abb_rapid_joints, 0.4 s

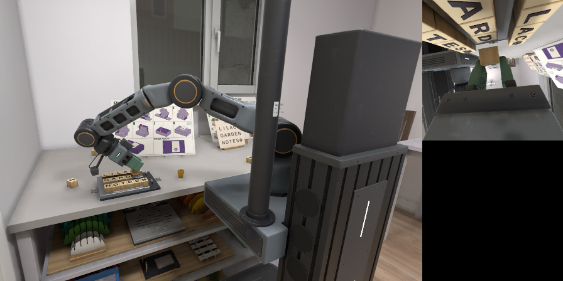R joints -61 59 61 -22 103 -26, 351 379 817, 0 -74 -67, 100 0 0, 28. Torso joints 388. Base. Camera -454 525 1119, 85 -47 -26, -48 -88 3
MoveAbsJ [-60.7,59.1,61.5,-21.8,102.6,-25.7], vmax, fine, tool0;
g_MoveTo 28.2;
Set_torso [388.3];
Set_base [0.0,0.0,0.0];

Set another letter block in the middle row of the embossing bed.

MoveAbsJ [-60.5,59.5,61.7,-21.8,101.8,-25.5], vmax, fine, tool0;
g_MoveTo 23.2;
